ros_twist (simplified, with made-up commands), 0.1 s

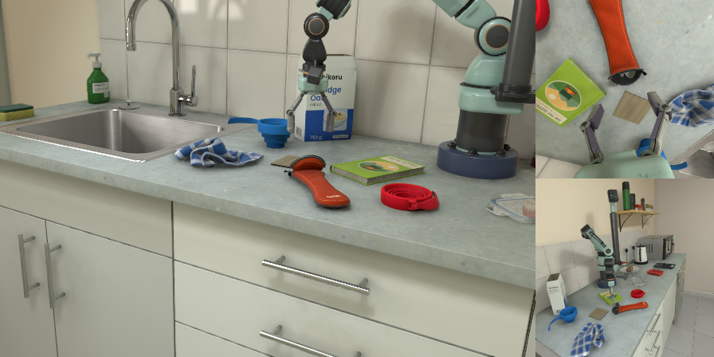R 346 189 1011, 1 -2 -100, 89 46 0, 70. Camera 141 1307 1254, 24 -92 -30, -96 -26 3

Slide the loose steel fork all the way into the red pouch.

twist: {linear: {x: 0.000, y: 0.000, z: 0.000}, angular: {x: 0.00, y: 0.00, z: 0.00}}
gripper: {position: 0.070}
